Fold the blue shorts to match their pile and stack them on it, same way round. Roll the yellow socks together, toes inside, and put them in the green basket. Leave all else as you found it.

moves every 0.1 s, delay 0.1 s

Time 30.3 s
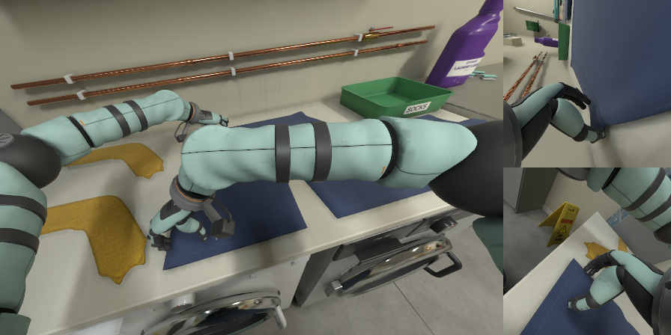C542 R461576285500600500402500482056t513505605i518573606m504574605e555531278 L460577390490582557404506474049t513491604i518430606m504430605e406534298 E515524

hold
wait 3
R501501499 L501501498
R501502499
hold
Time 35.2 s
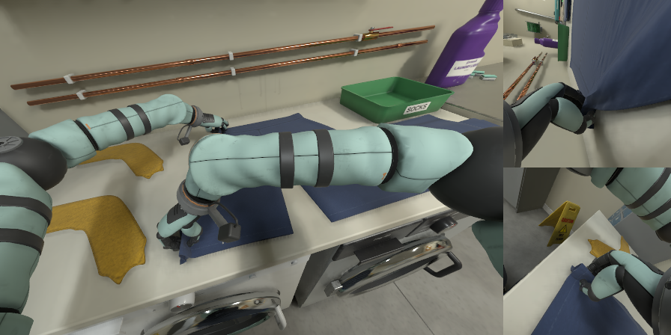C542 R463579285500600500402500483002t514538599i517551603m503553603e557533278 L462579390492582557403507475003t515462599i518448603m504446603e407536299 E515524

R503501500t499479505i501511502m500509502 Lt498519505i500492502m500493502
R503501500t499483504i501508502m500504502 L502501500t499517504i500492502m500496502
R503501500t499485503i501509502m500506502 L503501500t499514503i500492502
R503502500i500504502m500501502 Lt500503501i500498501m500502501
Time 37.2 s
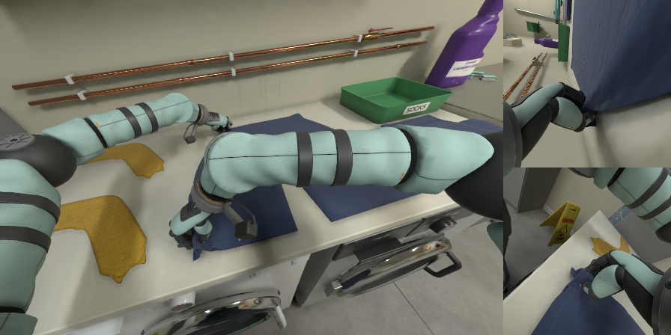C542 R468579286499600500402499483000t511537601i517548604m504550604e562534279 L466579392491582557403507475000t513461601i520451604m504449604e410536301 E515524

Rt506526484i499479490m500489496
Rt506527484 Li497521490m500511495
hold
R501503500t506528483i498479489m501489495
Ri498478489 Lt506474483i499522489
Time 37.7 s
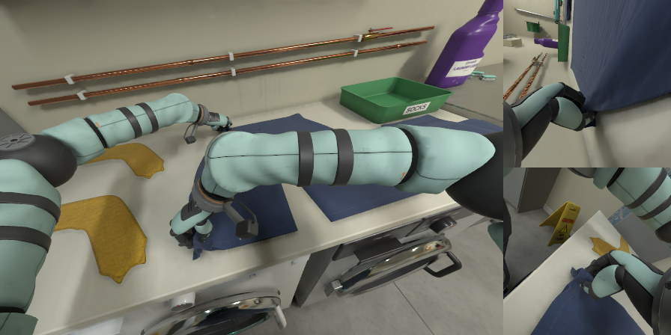C542 R468579286499600500402499483000t511537602i518547604m503549604e562534278 L466579392491582557403507475000t511461601i517450604m503450604e410536301 E515524

Rm501488495
R501502499
R502498499 L501499500
R503493500t506529482i498478488 L502497499500500501500
R505486500500501501500 L502493499501500502500t506473483
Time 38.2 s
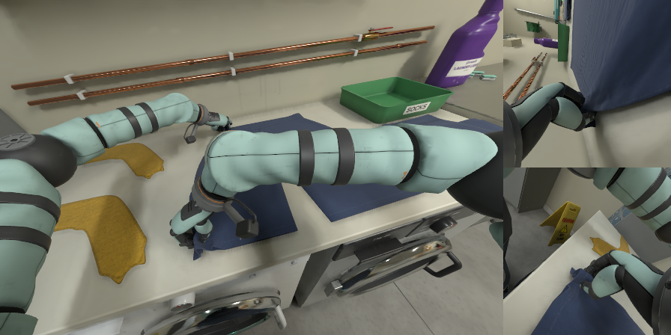C543 R469578286500600500402500483000t511536602i518547605m503549605e562533278 L466578391491582557403507475000t511461601i518450604m503450604e410536300 E515524

R507481500 L502490498502499503500
R509479500m501488494 L504490498501499503500
R510477501499501501500 L505489499501500503500
R511478502 L504490499501500503500
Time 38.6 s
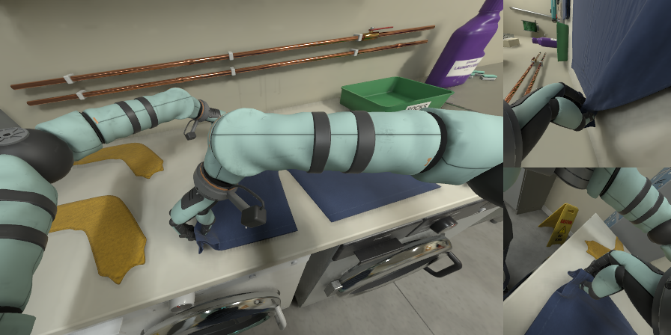C542 R472568287498600499401498484000t511536602i518547605m503549605e566529277 L467574391487580558403503474000t511461601i518450604m503450604e412533300 E515524

R512479502500501501500 L504490499501500503500
R512479501500501501500 L505490498501500503500
R513479501 L506490498502500502500
R514480502499500502500 L506491499502500502500
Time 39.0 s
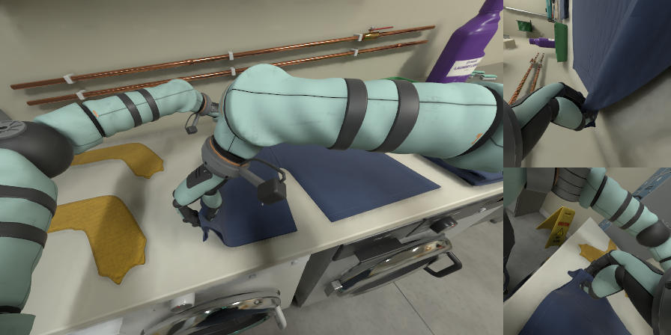C542 R477559288497600499401497485000t511536602i518547605m503549604e571525274 L469569391484578560403499474000t511461601i518450604m503450604e413530300 E515524

R515481502 L507491499502500503500
R517481503500501501500 L508491499502500503500
R517482502500501501500e514492493 L508491499502500502500
R516483502499501502500e513492493 L508492499502500502500
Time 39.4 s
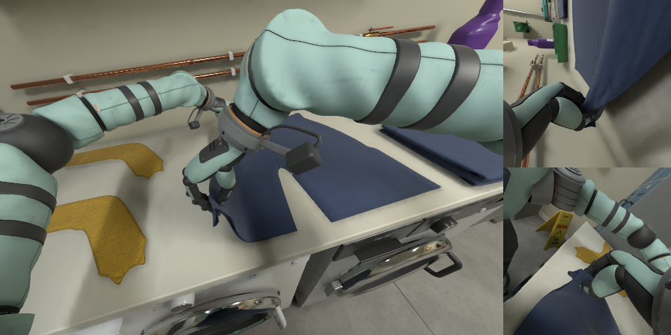C543 R484551289494600498401494486000t511536602i518547605m503549605e577522272 L472566391481576562403497474000t511461601i518450604m503450604e416528301 E515524

R515485502e511497495 L507493499502500502500
R513489502500500501500e507498497 L506495499
R509493501e506498497 L505497499501500501500
R505496500e503500499
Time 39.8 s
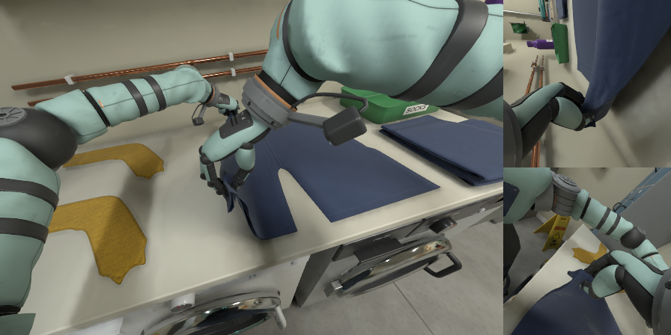C543 R490545291492600498401492487000t511536602i518547605m503549605e581520270 L474563392479574564403495474000t511461601i518450604m503450604e418526301 E515524

hold
hold
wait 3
L500500498
hold
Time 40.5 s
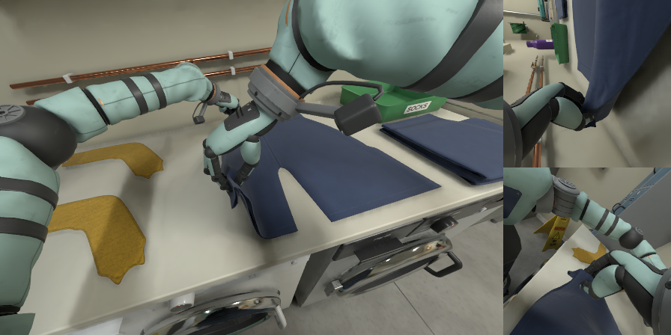C543 R490544291492600498401492487000t511536602i518547605m503549605e581520270 L475563392479574564404495474000t511461601i518450604m503450604e418526301 E515524

hold
L500500499
hold
B502495501
B506486504
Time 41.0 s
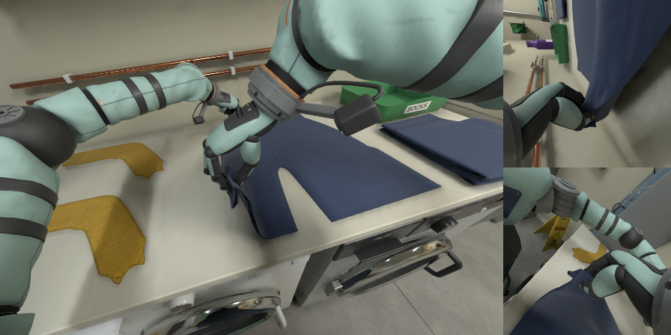C543 R490544291493600498401492487000t511536602i518547605m503549605e582520270 L475563392479574564403495474000t511461601i518450604m503450604e418526301 E515524

B511477508
B515468512
B518460514
B521453516
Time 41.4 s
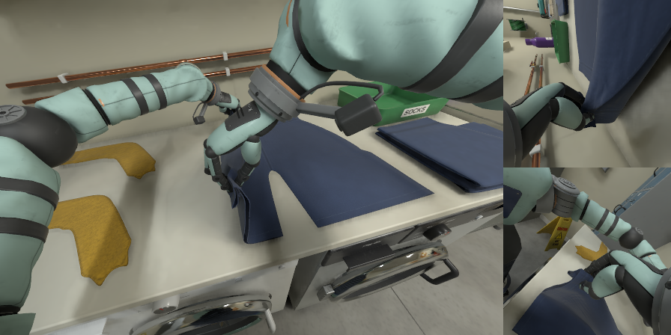C543 R490544291492600498401492487000t511536602i518547605m503549605e579520269 L475563392479574564403495474000t511461601i518450604m503450604e416526301 E515524

B523448518
B525444520
R501500499 B527442520
B527441520
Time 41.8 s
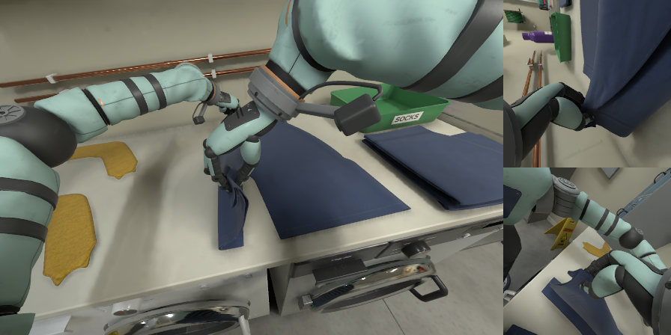C543 R490544291492600498401492487000t511536602i518547605m503549604e581520270 L474563392479574564403495474000t511461601i518450604m503450604e418526301 E515524

B526442520
B525444519
B523448518
B521453516
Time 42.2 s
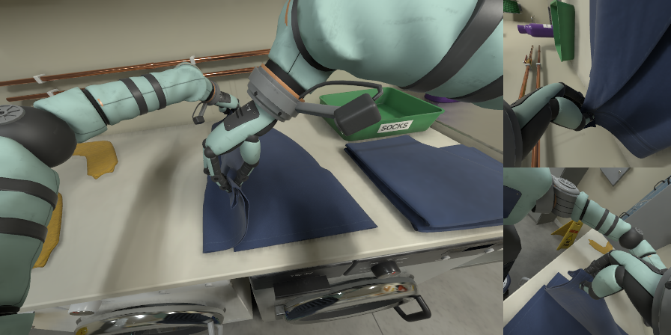C543 R490544291492600498401492487000t511536602i518547605m503548604e580520270 L474563391479574564404495474000t511461601i518450604m503450604e417526301 E515524

B518460514
B514468511
B510477508
B506487504
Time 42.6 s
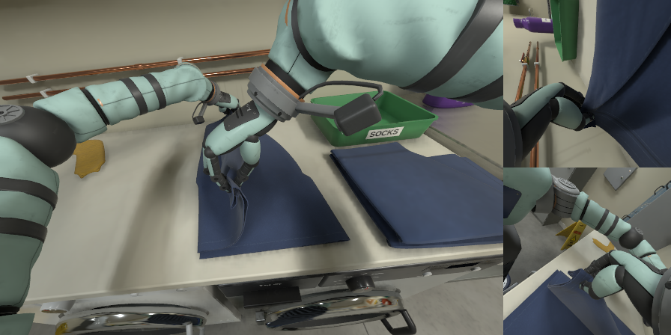C543 R490544291492600498401492487000t511536602i518547605m503548604e579520269 L474563391479574564404494474000t511461601i518450604m503450604e416526301 E515524

hold
hold
hold
hold
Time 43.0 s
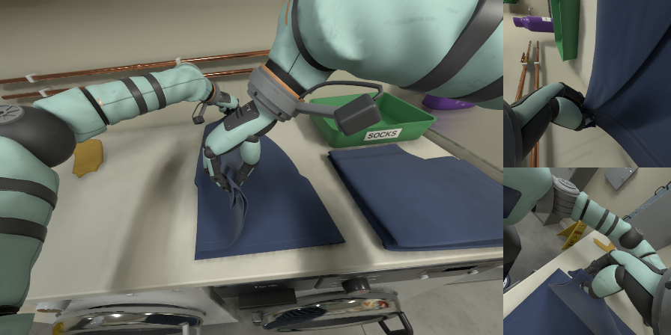C543 R490544291492600498401492487000t511536602i518547605m503548604e581520270 L474563392479574564403495474000t511461601i518450604m503450604e418526301 E515524

hold
hold
hold
hold
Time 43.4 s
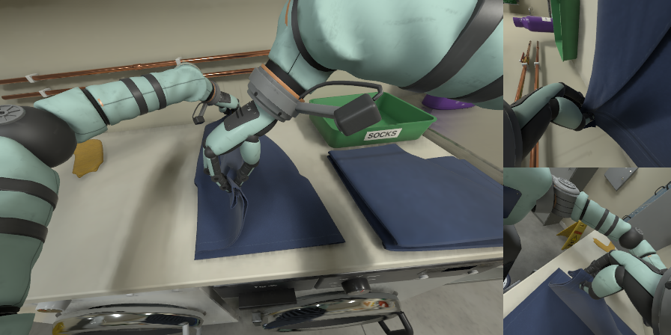C543 R490544291492600498401492487000t511536602i518547605m503548604e581520270 L474563391479574564403495474000t511461601i518450604m503450604e418526301 E515524

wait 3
R501500499
R503502499500500501500 L501501498500501501500
R506505498500500502500 L503502498501502502500
R511508498500500503500 L505503498501503504500
